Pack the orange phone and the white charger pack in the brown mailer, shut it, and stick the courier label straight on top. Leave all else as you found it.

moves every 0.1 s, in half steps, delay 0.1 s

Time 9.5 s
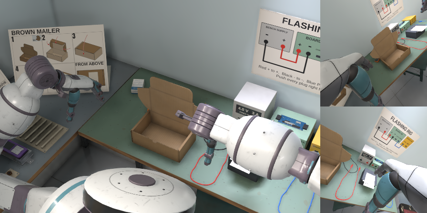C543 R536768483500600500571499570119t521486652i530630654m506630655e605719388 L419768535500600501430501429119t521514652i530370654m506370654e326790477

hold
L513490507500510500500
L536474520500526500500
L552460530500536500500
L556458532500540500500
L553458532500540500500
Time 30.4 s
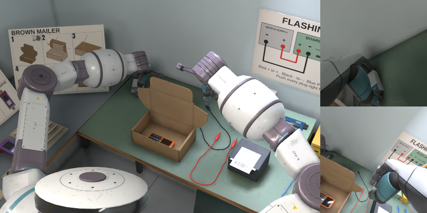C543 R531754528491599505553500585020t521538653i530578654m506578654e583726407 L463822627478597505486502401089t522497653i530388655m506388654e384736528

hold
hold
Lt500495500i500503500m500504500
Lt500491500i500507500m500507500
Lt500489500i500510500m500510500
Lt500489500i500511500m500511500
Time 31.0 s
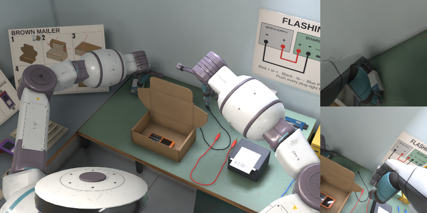C543 R531754528491599505553500585020t521538653i530578654m506578654e583726407 L463822627478597505486502401073t522488653i530395655m506396654e384736528

Lt500495500i500505500m500505500
Li500501500m500499500
Lt500489500i500505500m500501500
Lt500482499i500509500m500504499
L497484500t501482499i500511500m500506499
L492458503t501482498i500513499m500508499
L483436495500506500500e468478492
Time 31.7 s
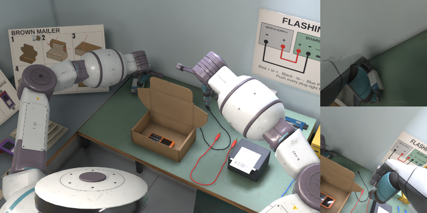C543 R531754528491599505553500585020t521538653i530578654m506578654e583726407 L462820627478597505486502401070t521486653i530396655m506396654e383734528

L474432474500516500500e436474484
L465444449499524498500t501482498e406480478
L459462433499532498500e392482471
L457476424497536500500e389492466
L459482420497538500500e389506463
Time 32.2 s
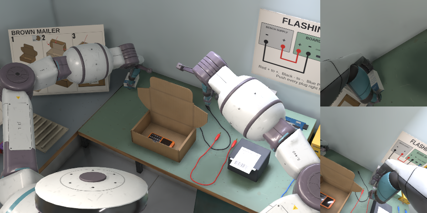C543 R531754528491599505553500585020t521538653i530578654m506578654e583726407 L454806617479597510467503405069t521487653i530397655m506397655e360730522

L459482420497538500500
L459482420497538500500
L459482420497538500500
L459482420497538500500
L458482421497538500500
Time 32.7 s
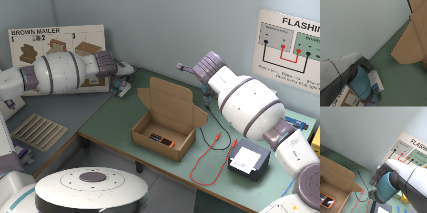C543 R531754528491599505553500585020t521538653i530578654m506578654e583726407 L444801597483597517438503422069t521487653i530397655m506397655e334734511

L458480421497538500500
L465482423497538500500
L473484427497538500500
L488488433497538500500
L502492442496538501500
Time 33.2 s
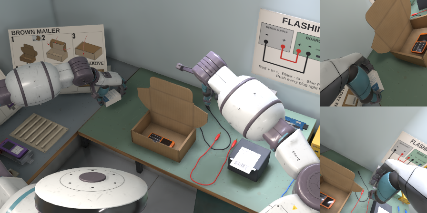C543 R531754528491599505553500585020t521538653i530578654m506578654e583726407 L435796577490597522415503447069t521487653i530397655m506397655e316743499

L519496449496538501500
L532498457497538500500
L547500463497538500500e518496516
L559504468497538500500e531488526
L568508474497538500500
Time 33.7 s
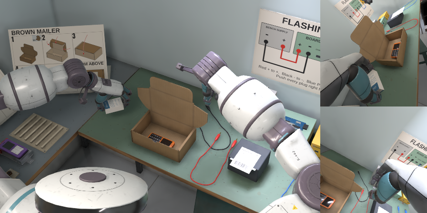C543 R531754528491599505553500585020t521538653i530578654m506578654e583726407 L444796564497597523402502482069t521487653i530397655m506397655e317743501

L575508476499538498500
L577508475499536498500
L577508477500536500500
L577508477500538500500
L577508477499538498500
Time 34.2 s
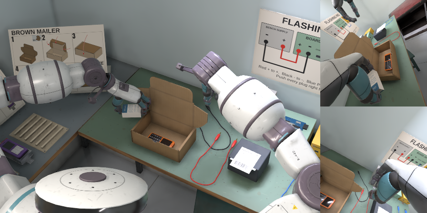C543 R531754528491599505553500585020t521538653i530578654m506578654e583726407 L464798558505597523401501515069t521487653i530397655m506397655e332736510

L577508477499538498500
L577508477499538498500
L577506477500538500500
L575508476500536500500e578508537
L559506481500528500500e561512528
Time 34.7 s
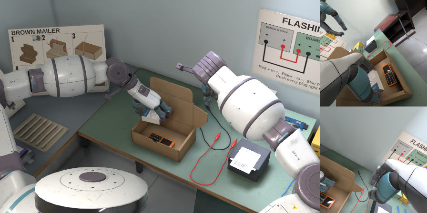C543 R531754528491599505553500585020t521538653i530578654m506578654e583726407 L482799552511597520411501545069t521487653i530397655m506397655e351735520

L529504492499514498500e531506514
L507498499499504498500
L497498500
hold
hold
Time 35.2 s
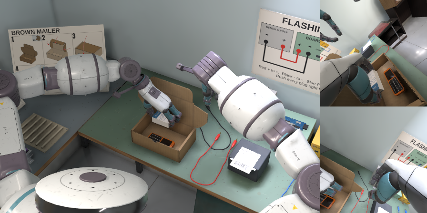C543 R531754528491599505553500585020t521538653i530578654m506578654e583726407 L488800550514597518415502553069t521487653i530397655m506397655e355735521

L506532508
L510564515501502502500
L507584512
L502580506
L496566501
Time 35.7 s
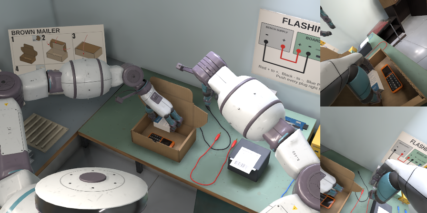C543 R531754528491599505553500585020t521538653i530578654m506578654e583726407 L490813552513598518416501554069t521487653i530397655m506397655e359740523

L494546499
L497522500
L500508500
Lt502481498
hold
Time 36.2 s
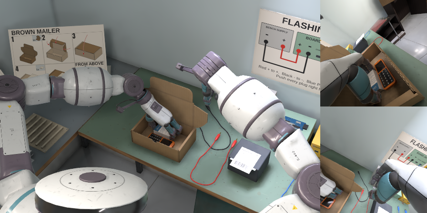C543 R531754528491599505553500585020t521538653i530578654m506578654e583726407 L489821553513597518416502554069t522487653i530397654m506397654e359743524

Lt501486499i500508499m500505499
Lt500495500i500503500m500502500
Lt499500500i500499500m500499500
Lt500501500
Li500499500m500499500
Lt500501500i500499500m500499500
Lt500502500i500497500m500497500
Lt500505500i500494500m500495500
Lt500504500i500494500m500497500
Lt500502500i500495500
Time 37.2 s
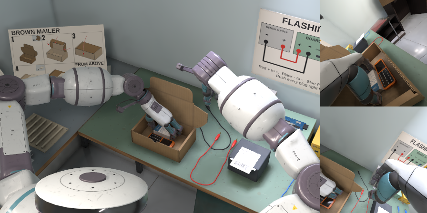C543 R531754528491599505553500585020t521538653i530578654m506578654e583726407 L489821553513597518416502554081t522493653i530391654m506392655e359743524

R495500504 Li500497500
R470496529 L502500499
R441494557e453482566 L502494499
R420496574e438478580 L502470499i500501500
R419494575502502499500e434480578 L503442498i500503500
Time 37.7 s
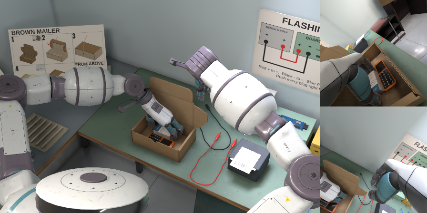C543 R522753538491599505553501585020t521538653i530578654m506578654e576724418 L489819552513597518416501554083t521493653i530389654m506392655e359741524

R421494571e431488578 L505414491
R424494568e432494572 L503400490500502497500t500499500
R432504562506500498500e441498560 L478404505497508492500
R440518553509500495500e454502545 L447418524493518485500
R461534531514500492500 L426432539491524479500
